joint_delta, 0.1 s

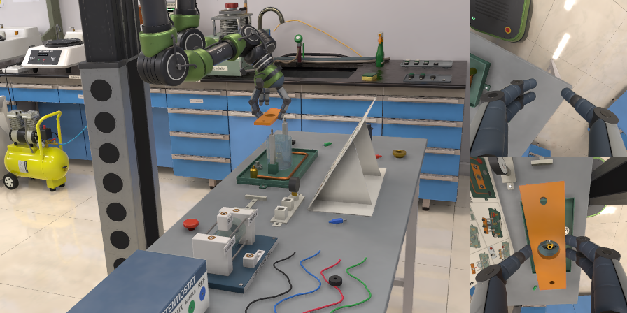R joints -62 -2 101 -38 -85 -110, 325 89 203, 0 -1 -100, -99 16 0, 46, tips 0 -32 145, 12 31 147, -12 31 146. L joints 51 -14 103 -33 -66 -121, 246 517 149, 0 0 -100, -22 98 0, 38, tips 0 29 145, 12 -27 146, -12 -27 147. Torso joints 799. Base. Camera 541 -1614 651, -18 93 -32, 98 17 -5

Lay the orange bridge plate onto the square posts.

R477588403496489533485t500515496i500487497m500488497 L500500501501500499499t500500500i500501500m500500500
